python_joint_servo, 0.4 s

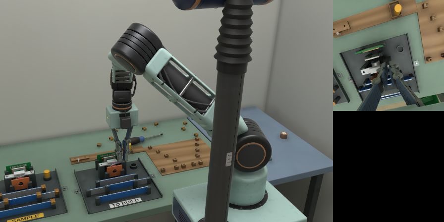R joints -72 46 -61 111 51 55 166, 438 203 80, 0 1 -100, -1 -100 -1, 7. Torso joints 382. Base. Camera -694 529 803, 83 -36 -43, -38 -92 3
arm.servo_j([-1.259, 0.809, -1.067, 1.941, 0.894, 0.958, 2.900])
arm.gripper.move(0.007)
torso.move(0.382)
base.move(0.000, 0.000, 0.000)

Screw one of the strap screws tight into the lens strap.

arm.servo_j([-1.258, 0.811, -1.065, 1.941, 0.896, 0.957, 2.903])
arm.gripper.move(0.022)
